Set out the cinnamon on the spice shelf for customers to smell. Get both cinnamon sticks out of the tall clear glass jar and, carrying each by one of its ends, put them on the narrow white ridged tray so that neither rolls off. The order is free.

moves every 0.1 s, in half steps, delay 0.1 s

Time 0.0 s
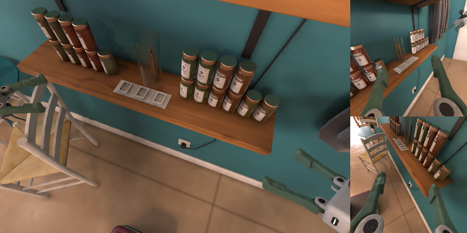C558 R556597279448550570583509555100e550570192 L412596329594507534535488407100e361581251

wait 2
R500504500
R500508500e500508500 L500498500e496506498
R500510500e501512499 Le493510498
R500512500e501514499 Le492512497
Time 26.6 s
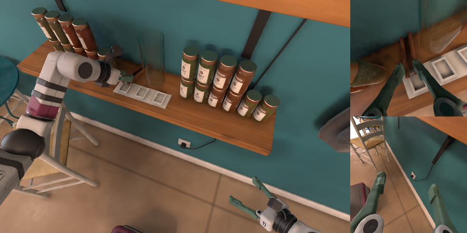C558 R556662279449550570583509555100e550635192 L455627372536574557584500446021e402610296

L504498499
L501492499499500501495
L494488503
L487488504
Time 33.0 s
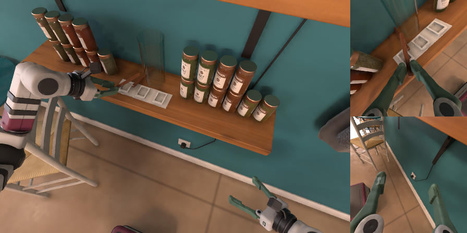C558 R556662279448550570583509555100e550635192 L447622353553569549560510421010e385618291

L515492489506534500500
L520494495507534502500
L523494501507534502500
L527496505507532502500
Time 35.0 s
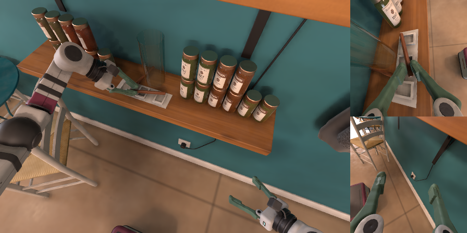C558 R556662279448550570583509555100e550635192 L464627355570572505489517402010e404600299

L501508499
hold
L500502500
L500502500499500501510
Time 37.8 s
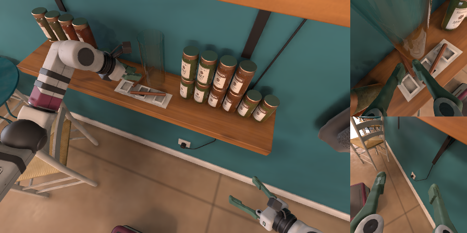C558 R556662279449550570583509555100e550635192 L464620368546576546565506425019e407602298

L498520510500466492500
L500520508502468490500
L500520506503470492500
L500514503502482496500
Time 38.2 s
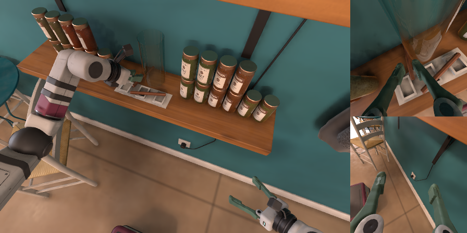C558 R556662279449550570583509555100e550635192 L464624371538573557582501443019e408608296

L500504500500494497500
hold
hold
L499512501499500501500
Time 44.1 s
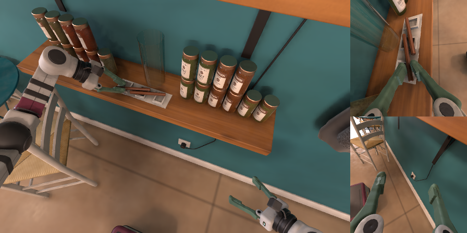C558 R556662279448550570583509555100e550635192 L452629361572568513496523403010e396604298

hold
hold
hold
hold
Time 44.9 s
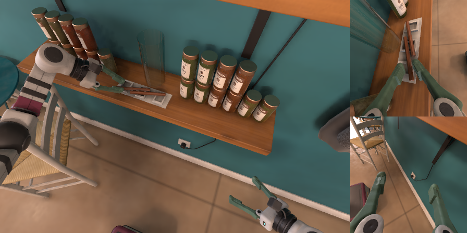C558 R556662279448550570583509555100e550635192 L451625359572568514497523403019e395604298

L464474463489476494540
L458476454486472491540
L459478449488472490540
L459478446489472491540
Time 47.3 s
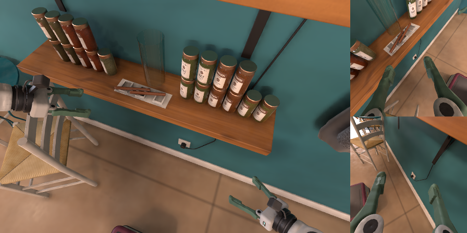C558 R556662279449550570583509555100e550635192 L431613332567564537548500412070e357612281

done
